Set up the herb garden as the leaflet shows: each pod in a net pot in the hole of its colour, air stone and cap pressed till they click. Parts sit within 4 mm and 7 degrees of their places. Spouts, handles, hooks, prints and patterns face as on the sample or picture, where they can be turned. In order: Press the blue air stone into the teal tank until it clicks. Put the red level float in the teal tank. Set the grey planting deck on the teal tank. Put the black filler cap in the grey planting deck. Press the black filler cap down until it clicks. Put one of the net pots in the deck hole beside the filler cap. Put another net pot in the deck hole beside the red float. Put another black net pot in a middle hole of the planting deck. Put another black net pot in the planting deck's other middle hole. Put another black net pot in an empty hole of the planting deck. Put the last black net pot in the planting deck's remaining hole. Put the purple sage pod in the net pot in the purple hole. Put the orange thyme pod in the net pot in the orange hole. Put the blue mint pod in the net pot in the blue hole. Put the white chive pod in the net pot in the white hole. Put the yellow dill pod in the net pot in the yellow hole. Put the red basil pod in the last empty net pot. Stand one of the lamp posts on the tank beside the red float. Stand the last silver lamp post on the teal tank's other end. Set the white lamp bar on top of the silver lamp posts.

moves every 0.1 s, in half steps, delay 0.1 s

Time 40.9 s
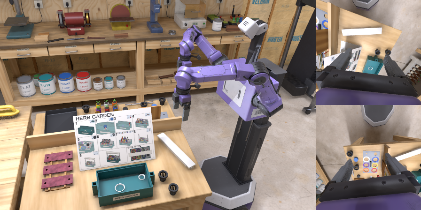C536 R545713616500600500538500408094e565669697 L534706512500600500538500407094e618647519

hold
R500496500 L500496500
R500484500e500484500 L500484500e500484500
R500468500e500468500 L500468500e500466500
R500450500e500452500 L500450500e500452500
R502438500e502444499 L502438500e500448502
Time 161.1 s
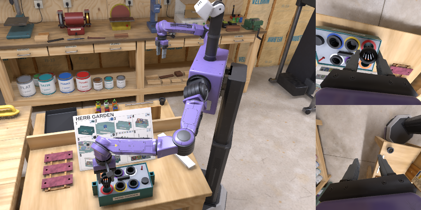C536 R510713694500600500560500420054e592669707 L450755445500600500404500474049e533692448

L500562500
L500554500
L500540500e482474500
L500530500e484472500
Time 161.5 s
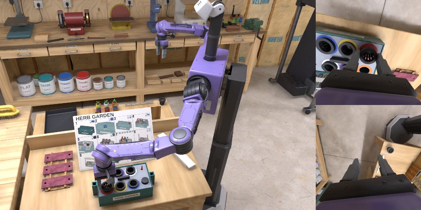C536 R510713694500600500560500420054e592669707 L449767445500600500404500474049e530690449

Le488480500
hold
hold
hold
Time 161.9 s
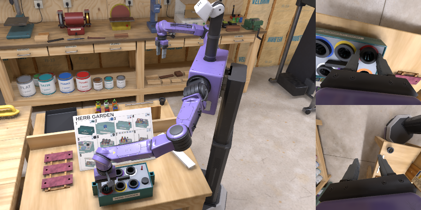C536 R509713694500600500560500420054e592670707 L449770445500600500404500474049e528687449

L500500500500500500506
hold
hold
hold
R500510490498500502514 L500488500
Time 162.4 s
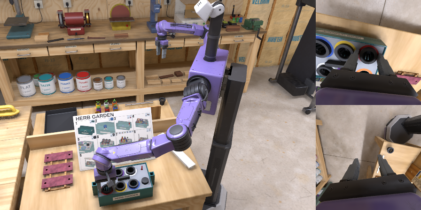C536 R510713694500600500560500420054e592670707 L449770445500600500404500474055e528687449

R503528472496498506500 L500464500
R505552450492496510500 L502438510
R508574428488494516500 L503418524
R508588414485492520500 L507412548
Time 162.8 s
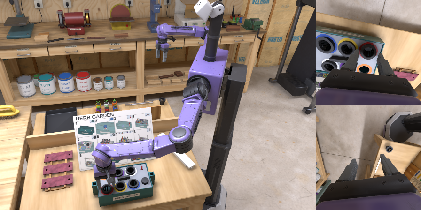C536 R510719688496600497561500421068e593671707 L449763446500600500404500474055e531689448

R508596406483490520500 L508414576
R506596404483490520500 L510420596
R506596404481492520500 L509426606
R507596402481492522500 L509426608
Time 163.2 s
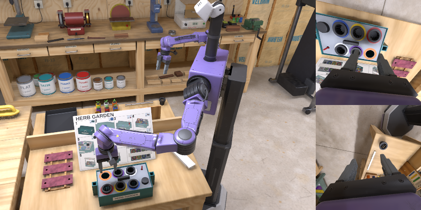C536 R511736672485598487566500425068e598677707 L450748459499600500404499474055e534690448

R509596402481492522500 L509426608500500498500
R510596406481492520500 L509426608
R510596410484492518500 L509428608
R508590428486494514500 L509428610
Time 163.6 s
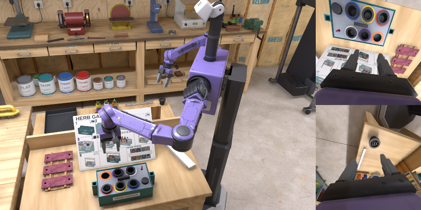C536 R513754655475594476569500428068e598679707 L452735478499600499404499473055e531686448

R505576452490494510500 L509426610
R503554478 L509428608
R502530492 L509428606
L510436594e459428523
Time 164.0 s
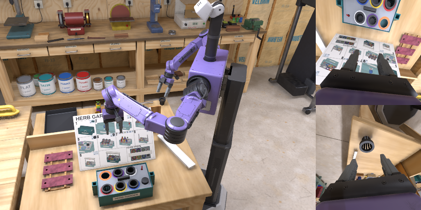C536 R513766647471591470571500430068e590678708 L453722497500600499404500473055e524677450

L508448576e467436521
L507466548e478456517
L503484524e490482508
Le494498504
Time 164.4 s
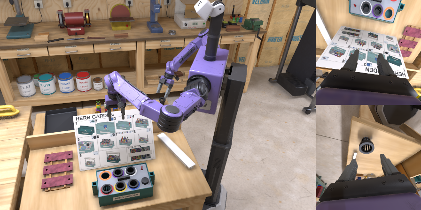C536 R514767647471591470571500430068e589678708 L455714509500600499404500474055e517666453

hold
hold
hold
hold
R500514502
